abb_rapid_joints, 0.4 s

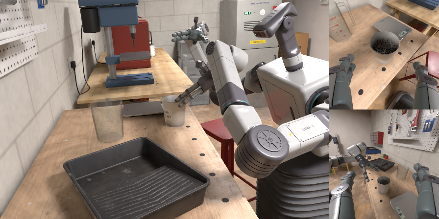R joints 50 51 32 110 -57 86 -120, 464 -340 319, 44 90 -7, 90 -43 13, 126, tips 0 -75 146, 12 74 147, -12 74 147. L joints 106 27 -55 120 -111 84 -51, 517 -71 134, 51 -54 -67, -73 -68 0, 126, tips 0 75 145, 12 -74 147, -12 -74 147. Torso joints 88. Camera 732 981 477, -10 -93 -34, -99 12 -6
T_ROB_R: MoveAbsJ [49.9,51.3,32.4,110.3,-57.3,86.0,-119.8], vmax, fine, tool0;
T_ROB_R: g_MoveTo 126.1;
T_ROB_R: Set_thumb [0.0,-74.9,145.6];
T_ROB_R: Set_index [11.5,73.6,146.7];
T_ROB_R: Set_middle [-11.5,73.6,146.7];
T_ROB_L: MoveAbsJ [105.7,27.5,-55.4,119.6,-110.5,84.1,-50.5], vmax, fine, tool0;
T_ROB_L: g_MoveTo 126.1;
T_ROB_L: Set_thumb [0.0,75.1,145.5];
T_ROB_L: Set_index [11.5,-74.1,146.5];
T_ROB_L: Set_middle [-11.5,-74.1,146.5];
Set_torso [88.2];

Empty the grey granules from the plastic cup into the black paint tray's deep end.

T_ROB_L: MoveAbsJ [104.8,26.5,-57.0,118.4,-112.4,82.8,-50.9], vmax, fine, tool0;
